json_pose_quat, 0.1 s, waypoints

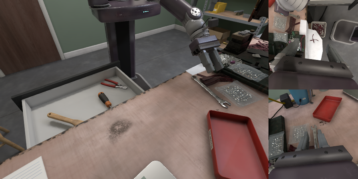R 731 48 257, 81 -6 -58, -8 -100 -1, 32. L 464 197 396, 19 -29 -94, -98 -5 -19, 94. Camera 1006 -410 542, -69 31 -65, 43 90 -2
{"right": {"position": [0.731, 0.048, 0.257], "rotation": [0.015, 0.888, -0.036, 0.459], "gripper": 0.032}, "left": {"position": [0.464, 0.197, 0.396], "rotation": [0.037, 0.702, -0.690, 0.173], "gripper": 0.094}}

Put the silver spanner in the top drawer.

{"right": {"position": [0.736, 0.050, 0.257], "rotation": [0.014, 0.886, -0.033, 0.461]}, "left": {"position": [0.463, 0.196, 0.396]}}
